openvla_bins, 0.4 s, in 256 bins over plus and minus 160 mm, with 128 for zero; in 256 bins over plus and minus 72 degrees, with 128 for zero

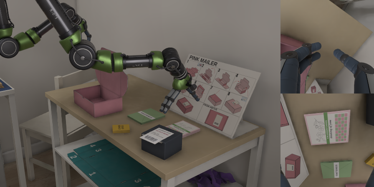R 175 60 1482, -1 94 35, -79 21 -58, 126, tips 0 -103 127, 12 103 129, -12 100 130. L -304 -262 1913, 19 86 47, 48 -50 72, 25, tips 0 22 145, 12 -20 147, -12 -21 147. Base. Camera 1481, 0 -94 -35

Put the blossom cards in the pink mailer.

126 161 138 128 128 128 255 128 135 133 128 120 133 128 120 133 128 128 127 128 128 128 52 128 128 128 128 128 128 128 128 128 128 128 128
